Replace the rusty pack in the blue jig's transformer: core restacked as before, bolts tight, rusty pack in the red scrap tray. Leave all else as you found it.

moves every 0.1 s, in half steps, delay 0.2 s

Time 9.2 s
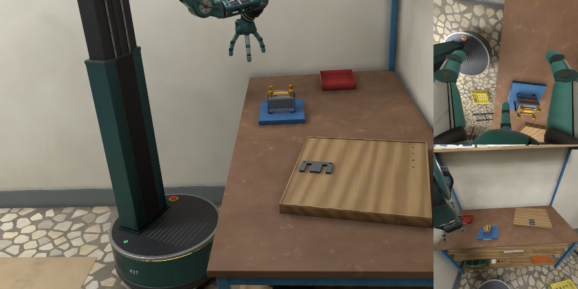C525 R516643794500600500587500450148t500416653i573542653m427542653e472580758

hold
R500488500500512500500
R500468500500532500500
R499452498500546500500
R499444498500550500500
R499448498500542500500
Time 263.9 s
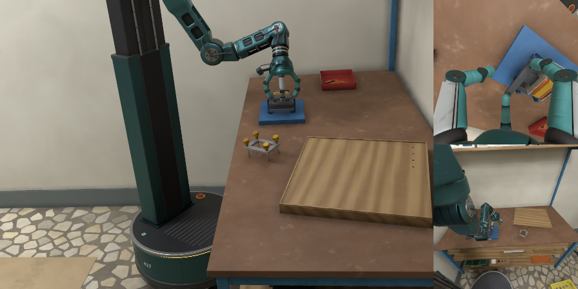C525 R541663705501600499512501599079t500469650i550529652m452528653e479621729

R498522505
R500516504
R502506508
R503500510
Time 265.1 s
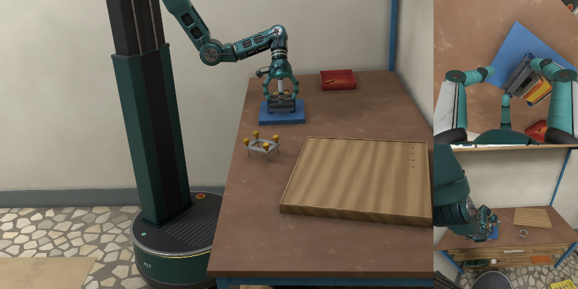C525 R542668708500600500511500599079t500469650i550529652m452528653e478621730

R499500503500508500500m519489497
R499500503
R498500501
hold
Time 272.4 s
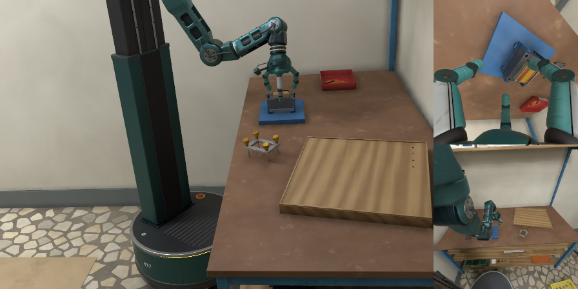C525 R544656710510596526517473595102t500440653i551530653m449529653e481619724

R577504569521544471500
R573502571526550471500
R570500572529554474500
R565498577533560477500
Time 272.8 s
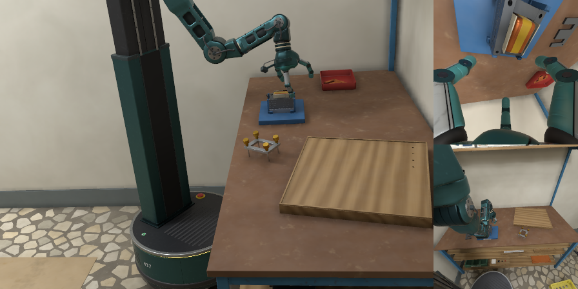C525 R561657724537588531537455581117t500433653i558533653m443533653e483618728

R562498579536564482500
R551502575538568487500
R540504571541570493500
R527510567542570499500
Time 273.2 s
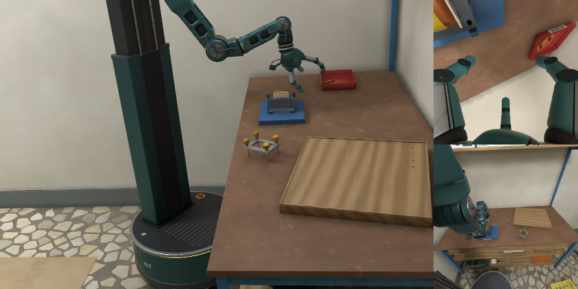C525 R575656740563573527558433546117t500433653i558533653m443533653e485617733

R514514564541570506500
R497520562540570513500
R487524563540570518500
R475530562538568523500
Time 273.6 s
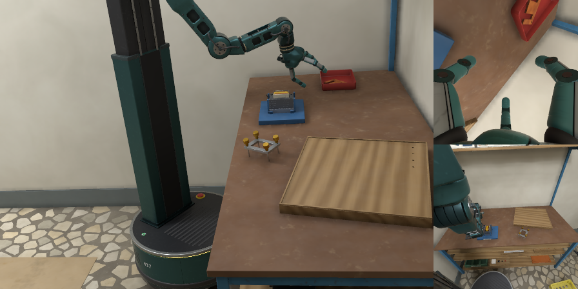C525 R581658754573568511569428490117t500433653i558533653m443533653e486616738

R464532563535566529500
R452534564533564535500
R442534567532564538500
R435532566528560542500
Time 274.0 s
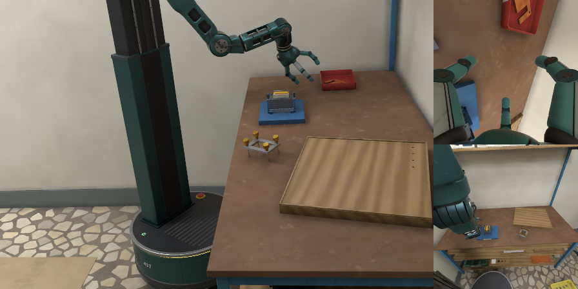C525 R574665767561579496562450439117t500433653i558533653m443533653e486616744

R430528566524554544500
R426522566522550545500
R426518566520548544500
R432516561516542541500
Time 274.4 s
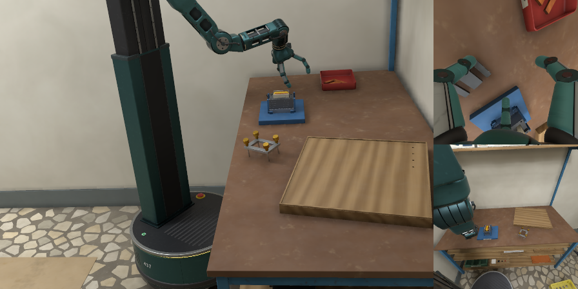C525 R559672782531595493539481410117t500433653i558533653m443533653e486615748

R442518549513534536500
R463524530509520522500
R486528512504508509500
R496520502
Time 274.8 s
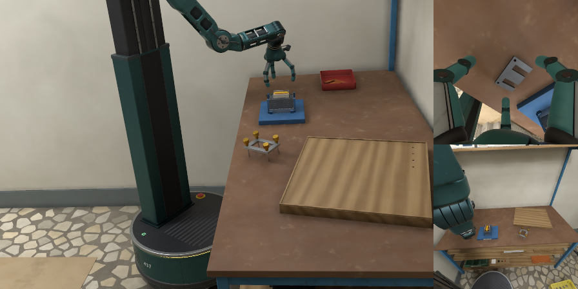C525 R545676794502600499514499401117t500433653i558533653m443533653e486614751

hold
hold
hold
hold
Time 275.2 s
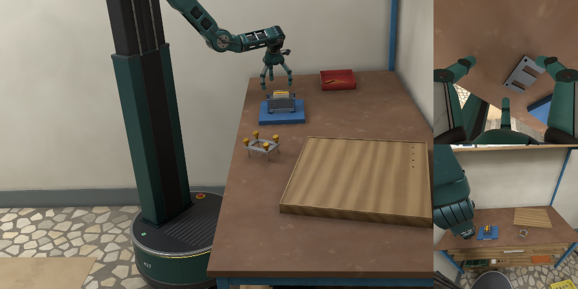C525 R544679795500600500513500401117t500433653i558533653m443533653e486614751

R501518497
R504534496500502500500
R503536496
R502528499
R500516500
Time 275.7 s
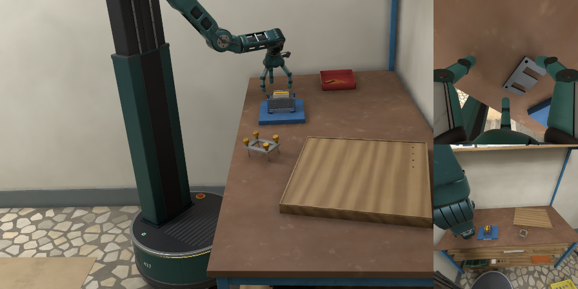C525 R545684794500600500512500401117t500433653i558533653m443533653e487613751

hold
hold
hold
hold
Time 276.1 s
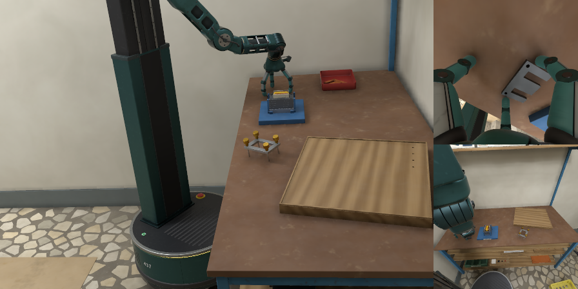C525 R545687794500600500512500401117t500433653i558533653m443533653e487613752

R500502500t500507500i495497500m504498500
R500504500t500513500i491495500m509495500
Ri490494500m510494500
Ri501500500m499500500
Rt500503499i501501500
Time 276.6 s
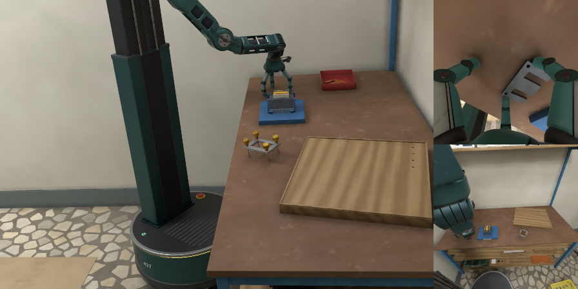C525 R545687794500600500512500401103t500444653i553531652m446531652e488613752

Rt500503499
Rt500505500
Rt500506500
Rt500509500
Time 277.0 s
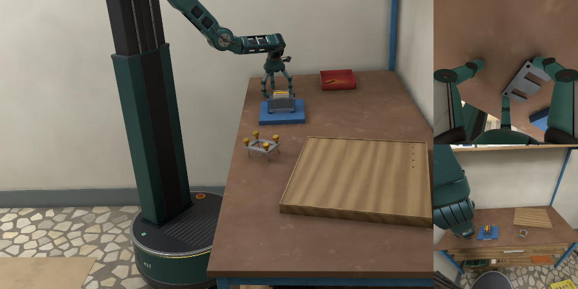C525 R545687794500600500512500401102t500448652i554531652m445532653e488613752

Rt500501500i496498500m503498500
Rt500502499i491495500m508495500
Rt500503499i489494500m510494500
hold
Rt500503500
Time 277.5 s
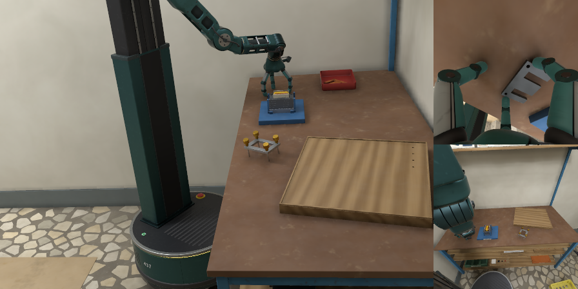C525 R545687794500600500512500401096t500454652i552530652m446531652e488613752

Rt500504500i491495500m510494500
Rt500505500i490494500m511493500
Rt500505500i489494500m512493500
Rt500505499i488493499m513493499
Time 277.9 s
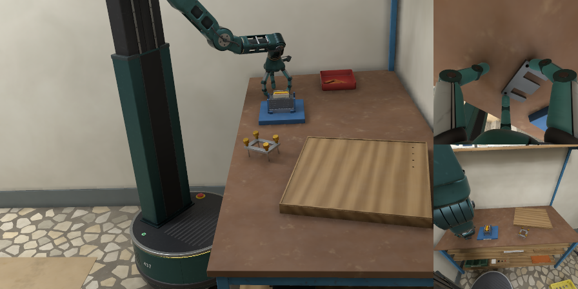C525 R545687794501600500512500401086t500459652i548528652m450529652e488613752

Rt500504499i487492499m514492499
Rt500503499i485492499m516491499
Rt500503499i484491498m517490499
Rt500503499i483490498m518490499
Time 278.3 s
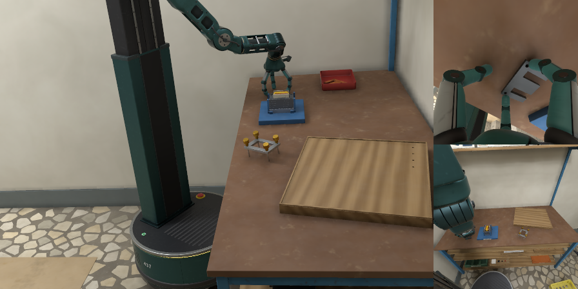C525 R545687794501600500512500401081t500466650i548528652m450529652e488613752

Rt500503499i482489497m519489498
Rt500503499i480489497m521488498
Rt500503500i479488497m522487498
Rt500503499i478487496m523487497
Rt500503499i477486496m524486497
Rt500503499i475486496m526485497
R498500501t500503499i474485495m527485496
R498496501i473484495m528484496
R500486500t500503499i472484494m529483495
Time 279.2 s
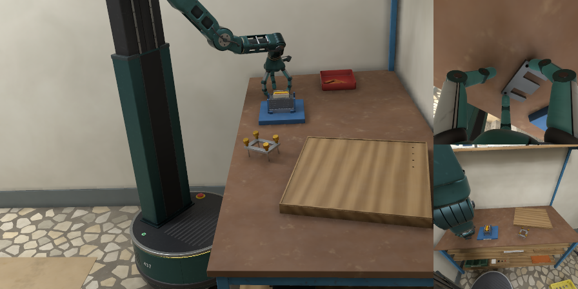C525 R545687794500600500512500401077t500473648i548528652m450529652e488613752

R500474500i471483493m530483494
R500470500t500503499i470482493m531482493
R499476498t500503499i468482492m533481493
R499486498t500503499i467481492m534481492
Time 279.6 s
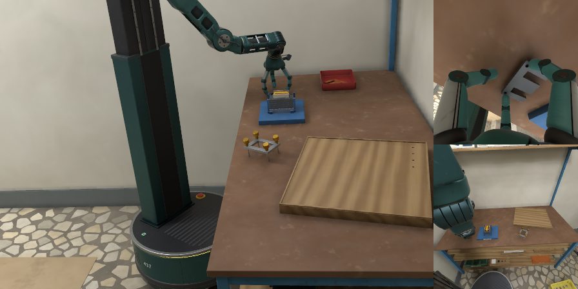C525 R545683794500600500512500401075t500476647i548528652m450529653e486614751

R500494500i466480491m535480492
Rt500502499i465480490m536479491
Rt500502499i464479490m537479491
Rt500503499i463479489m538478490
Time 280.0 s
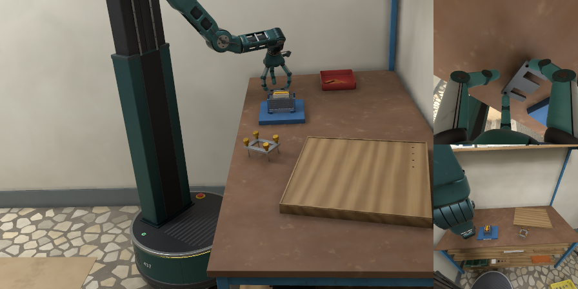C525 R545681794500600501512500401072t500479646i548528652m450529653e486614751

Ri462478488m539477489
hold
Ri462478489
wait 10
R501488484498504501500
R504476462498508501500
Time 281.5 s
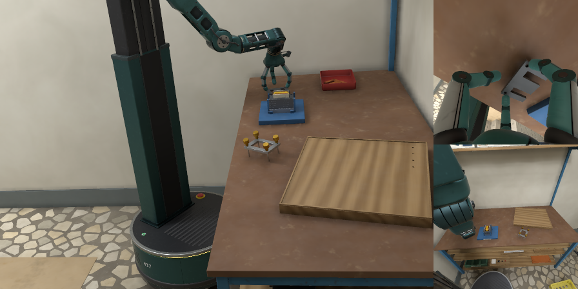C525 R545681794500600501512501401070t500482645i548528653m450529653e486614751

R506466441497510499500
R506458428497512499500
R506452419498514501500
R507450416498514501500
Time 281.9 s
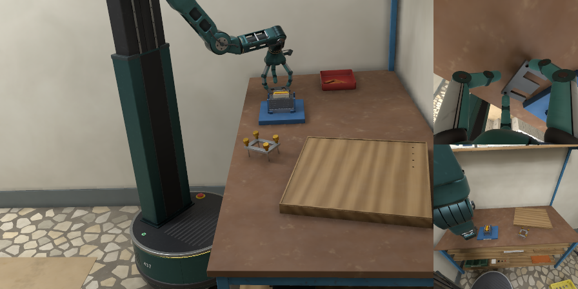C525 R546676785500600500506500400070t500482645i548528653m450529653e483617745

R508452418498514501500
R508458422498514501500
R506478441498510501500
R504498462497506499500
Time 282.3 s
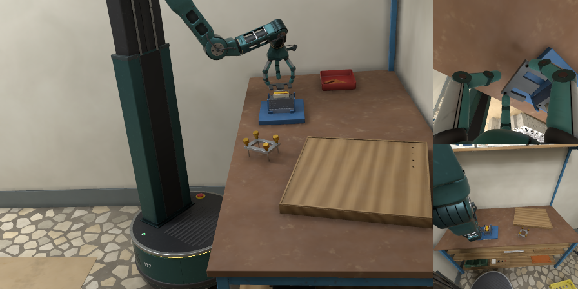C525 R547666767500600500495500400070t500482645i548528653m450529653e482619738

R500514482
R501520493498502501500
R499514494
R499504489
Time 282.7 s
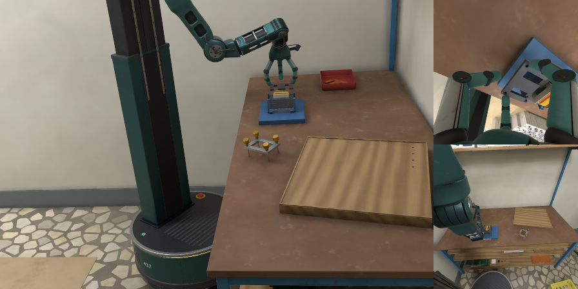C525 R548666760500600499491499400070t500482645i548528653m450529653e481619736

R498498487
R496498488
R497498490
R498498492
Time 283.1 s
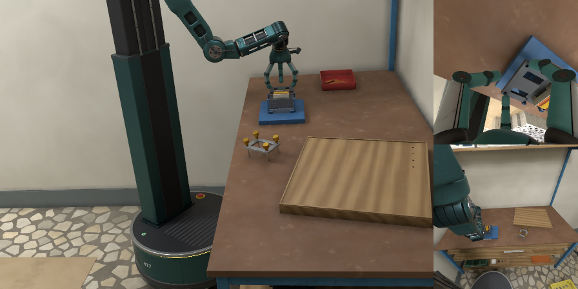C525 R547668758500600499491499400070t500482645i548528653m450529653e481620735

R500498496
hold
R496498500
R492498502
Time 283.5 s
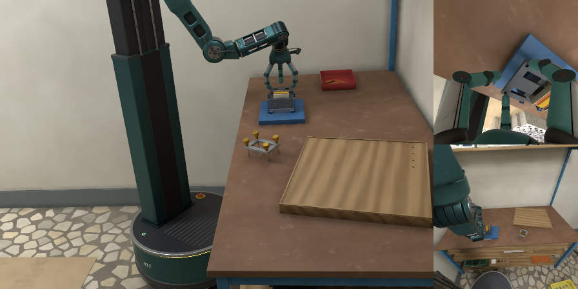C525 R547668756500600499491499400070t500482645i548528653m450529653e480620735

hold
R497500499
R500500496500506500500
R504500491500512500500
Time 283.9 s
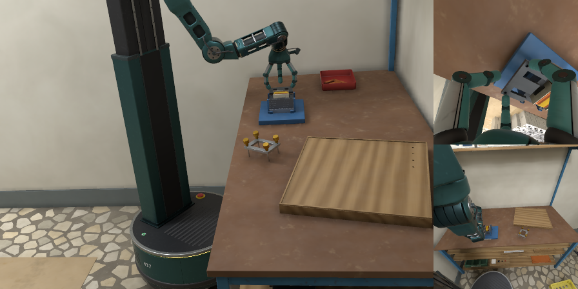C525 R546668757500600499491499400070t500482645i548528653m450529653e480620735

R504500489
R500502491498504501500
R500500491
R500500491
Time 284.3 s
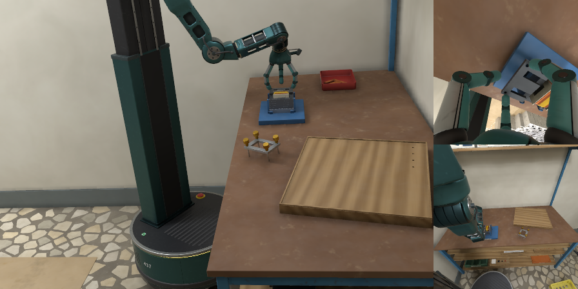C525 R547668755500600499486499401070t500482645i548528653m451529653e479620734

R501498493
hold
hold
hold
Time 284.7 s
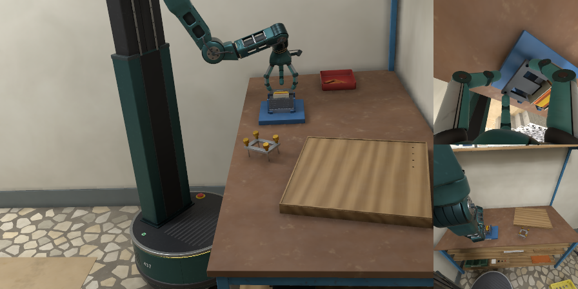C525 R547669753500600499486499401070t500482645i548528653m451529653e479620734

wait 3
R498498496
R498498492
R497498490
R497498490
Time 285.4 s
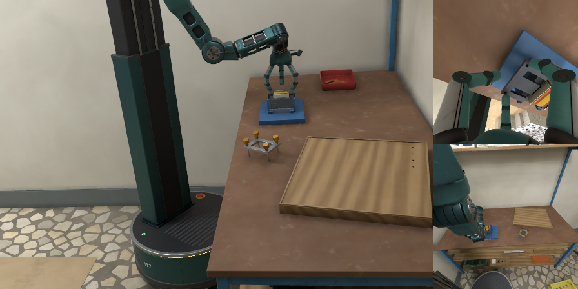C525 R547669753500600499486499401070t500482645i548528653m451529653e479620734

R498498487
R498500487
R496500488
R496498488
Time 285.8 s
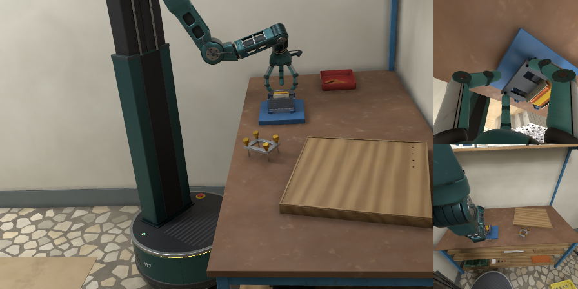C525 R547669751500600499486499401070t500482645i548528653m451529653e479620733

R498498487
R498498487
R498498492
hold
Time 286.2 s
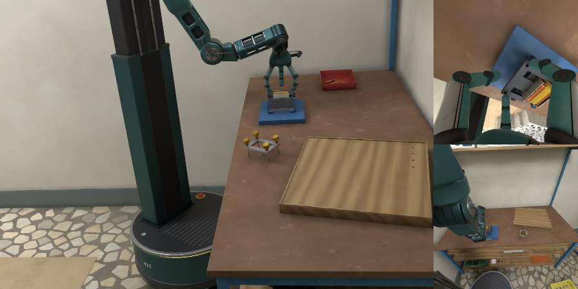C525 R547669748500600499486499401070t500482645i548528653m451529653e479621732

hold
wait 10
Rt500482507i480489497m520489498
Rt500473508i510506500m493504500
Rt500474506i513508499m490506500
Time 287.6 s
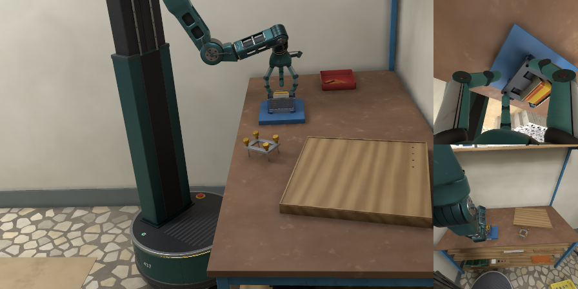C525 R546669747500600499486499401073t500479647i548528653m451529653e479621732

R499500498t500475502i516509498m487507499
Rt500480500i506504499m494503499
Ri497498500m503499500
R500500500t500494499i493496501m506497500
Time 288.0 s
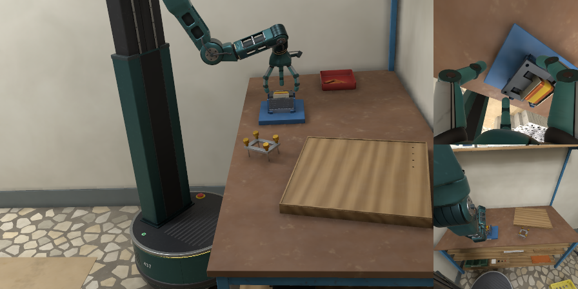C525 R546669747500600499486499401114t500444653i561535652m440535652e479621732

Ri494496500m505497500
Ri496498500
hold
hold
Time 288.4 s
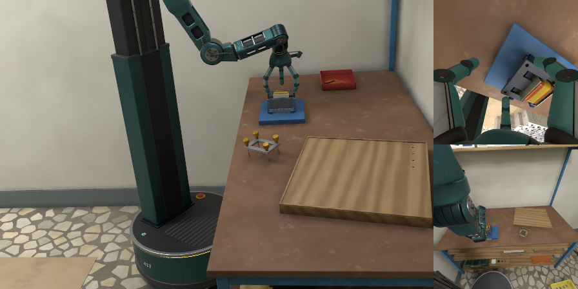C525 R546669747500600498486498401107t500438653i554531652m446531652e479621732

hold
R501490506491500500500t500503500i494497500m505497500
R502482513481500503500t500509500i490494500m510494500
R502488521470500504500t500510500i489494500m511494500
R504500525462500505500t500508500i489494500m511494500
R504510525461500506500t500505500i489494500m511494500
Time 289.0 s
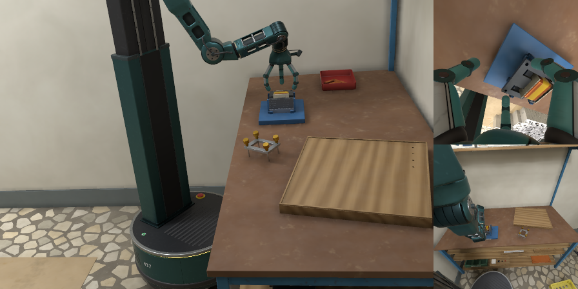C525 R547666749498599489486489402094t500444653i547527652m452528652e481620735

R505512522466500504500t500504500i490494500m510494500
R501514515477500503500t500509500i490494500m510494500
R500516509485500501500t500512500i490494500m510494500
R499518503t500512500i496498500m504498500
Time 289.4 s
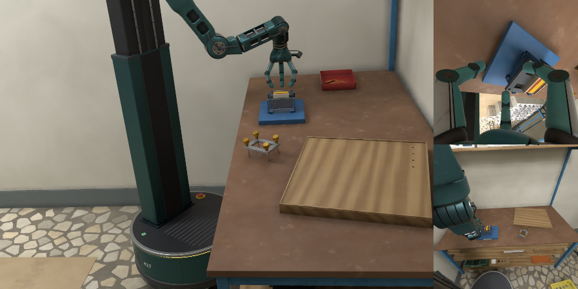C525 R547668753495593464487463408070t500451653i535520652m465520652e484617743

R500518500t500512500i496498500m504498500
R500518496t500503499i496498499m504498499
R498514492t500510497i484491495m516491495
R496508488t500501500i499500500m501500500
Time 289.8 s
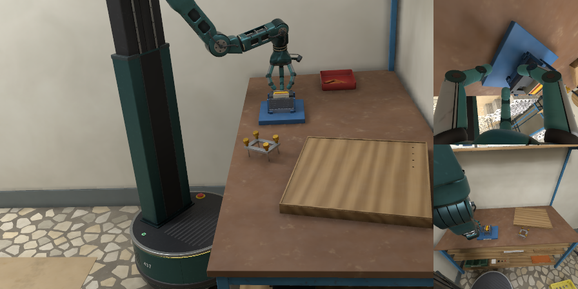C525 R547672753494591459487459410049t500466653i528516652m471517652e484617744

R498504487t500511497i490494496m510494496
R497502486t500499502i507504503m494504503
R498500483m495503502
R497500481i507504503
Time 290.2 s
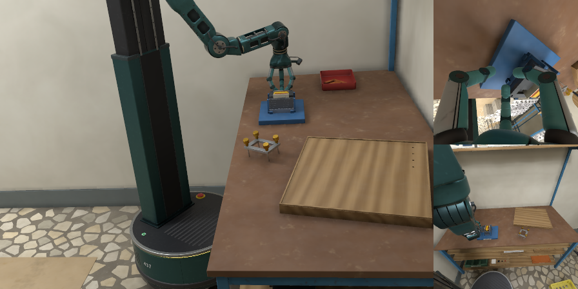C525 R547674751494591460487459410031t500474650i519511650m480511650e483617742

R496500479
R497500477
R497500477
R498500483
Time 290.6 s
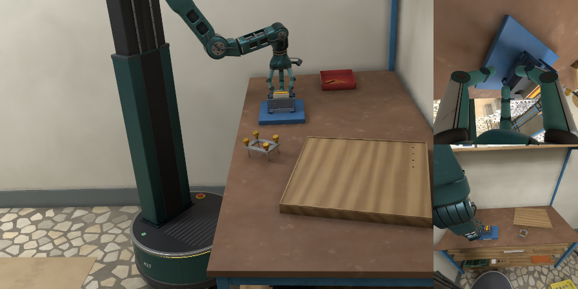C525 R546674747494591460487459410042t500470653i525515652m474515652e482618741

R497500490
R499498494
Ri501501500
hold
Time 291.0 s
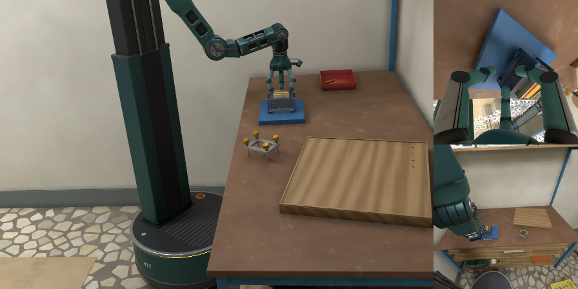C525 R546674744494591460487459410043t500470653i526515652m474515652e482619739

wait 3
R499500498
Ri502501500
hold
hold
R501486511506500499500t500495500i506504501m494503501
R503466519515500499500t500489499i513507500m488507500
R505446518522500495500t500484500i514508500m486508500
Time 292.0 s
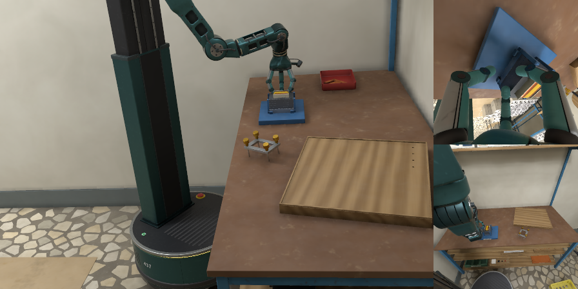C525 R546673744494591460487460409044t500470653i526515652m474515652e482619739

R510436506521496494500t500483500i514508500m485509500
R533454477508480485500t500482500i514508500m485508500
R558478446495466471500t500482500i515509500m485509500
R568490430486458467500t500482500i516509500m484509500
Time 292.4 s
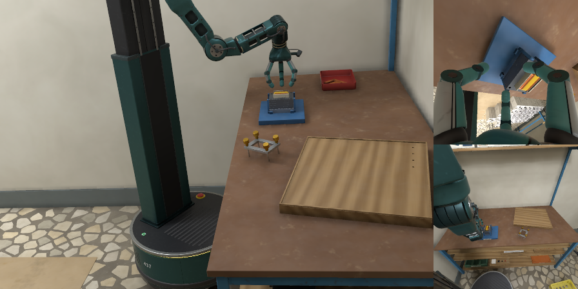C525 R548662746500596473488473404080t500452653i542524653m458524653e483618737

R571490427480454465500
R569484427476450465500
R566480427473446464500
R563474426470442466500
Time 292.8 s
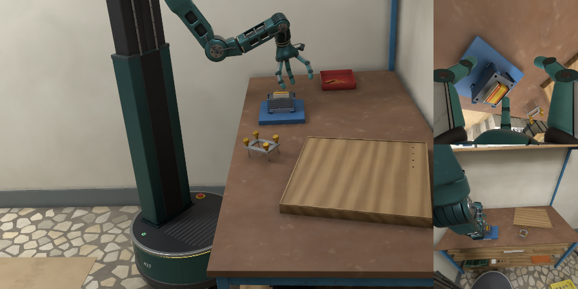C525 R563659731532589468511463408119t500432653i559534653m441534653e483619732

R559470426463440467500
R552468429460438469500
R543468434457436472500
R532470439454436476500
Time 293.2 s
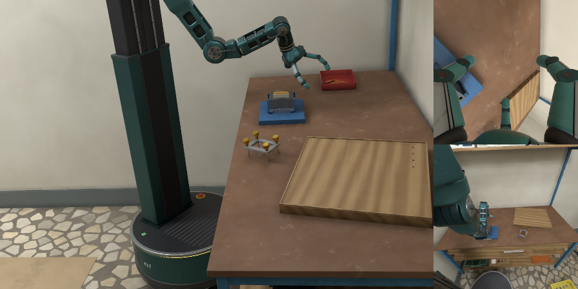C525 R577653715566569470534437430121t500431653i560534653m440534653e482619727

R520476443453436481500
R507482447451436487500
R497488450448436490500
R487496451448438495500
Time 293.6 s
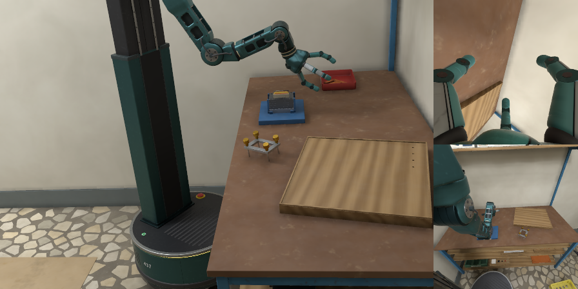C525 R584647703586550487546415475121t500431653i560534653m440534653e480619721

R478502451446438500500
R467510452446438505500
R457518450446438509500
R446526446447440515500
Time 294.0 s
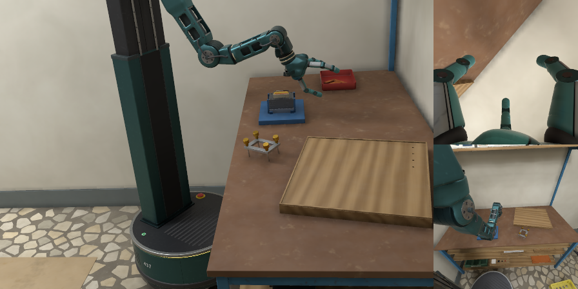C525 R580646692588547510542415531121t500431653i560534653m440534653e478619716

R437528442447442520500
R431530438451444522500
R428532438452446524500
R426532437455450527500
